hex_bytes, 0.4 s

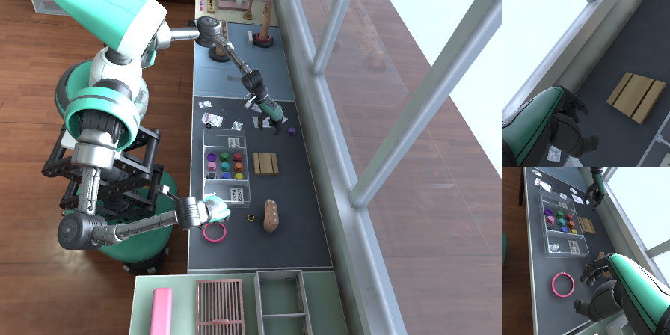R 4 911 513, 0 100 0, 59 0 81, 30, tips 16 24 124, 23 69 125, 6 70 125, -10 40 66, -21 39 60. L 208 983 969, 0 100 -1, -94 0 35, 26, tips 15 -19 124, 15 -75 125, 6 -44 74, -10 -40 66, -21 -39 59. Base. Camera 1827, 11 78 62, 99 -14 0

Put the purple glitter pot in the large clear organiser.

800800800800800800AE480080080080080080080080080080080080080080080041D53480E7FD7EF51EBBB800800800800800800800800800800800800800800800800800800
